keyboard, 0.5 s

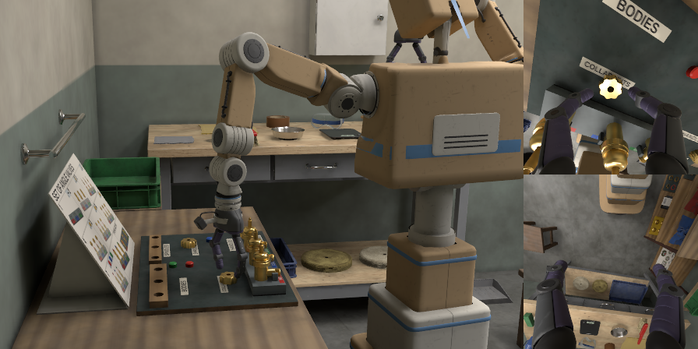R 468 157 2115, 0 100 0, -95 0 -30, 126, tips 0 -74 146, 0 74 147. L -74 561 1427, 0 100 0, -63 0 78, 52, tips 0 35 146, 0 -34 147. Base. Camera 609, 0 23 97, 100 -1 0

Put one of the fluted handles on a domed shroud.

L> a1 f18 x24 thumb 0 -14 -2 index 0 17 -3
